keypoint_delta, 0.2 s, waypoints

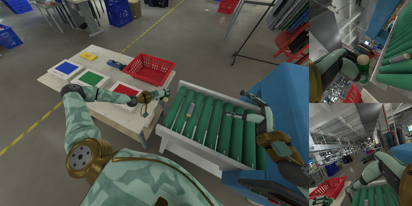R 276 297 192, -61 30 74, 68 -29 68, 81, tips 13 -10 103, 18 89 104, 3 90 105. L 62 470 353, 50 76 42, -75 62 -23, 24, tips 13 -19 104, 18 -55 105, 4 -56 105. Camera 1436, 0 84 55, 100 0 0

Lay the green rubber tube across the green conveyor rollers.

R500500500500500500500500500 L535517501502488515483510500t501482495i499510497m500507497
